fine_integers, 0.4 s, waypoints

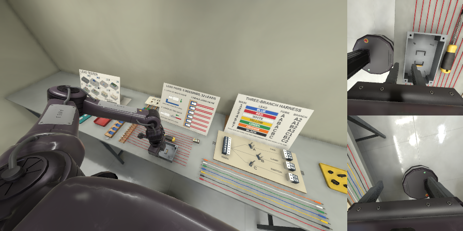R 135 -449 161, 0 0 -100, -99 12 0, 110. L 358 226 95, 0 0 -100, 100 2 0, 30. Base. Head 23 49. Camera 124 30 758, 61 26 -75, 39 -92 0
13531,-44896,16113,20893,-23457,-22,11000,35790,22564,9495,-21989,-22389,-16,3003,0,0,0,4005,8492

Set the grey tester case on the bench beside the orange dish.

13587,-44958,16078,20894,-23456,-28,11000,35723,22510,8856,-21995,-22390,-22,3003,29,22,-4,4002,8492
